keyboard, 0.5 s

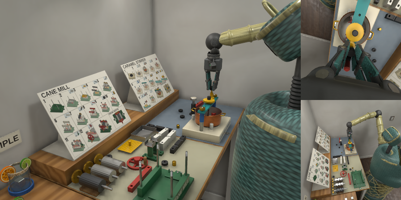R 316 396 1281, 0 100 -1, -87 1 49, 17. Base. Camera 632, -1 34 94, 100 3 0

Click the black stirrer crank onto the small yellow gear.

> f22 x17
